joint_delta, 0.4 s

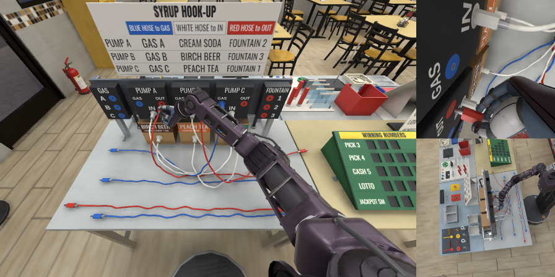R joints 57 10 -47 73 61 -60 168, 644 96 263, 57 82 -4, -9 1 -100, 11, tips 13 25 105, 20 49 105, 5 48 105, -9 36 47, -19 35 43. Torso joints 725. Base. Head -9 49. Camera 129 -13 664, 65 -10 -75, -15 -99 0

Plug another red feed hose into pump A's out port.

R512490505461515504472489t502512497i499493497m500495498r500500500l501499500 B500500500 E500500
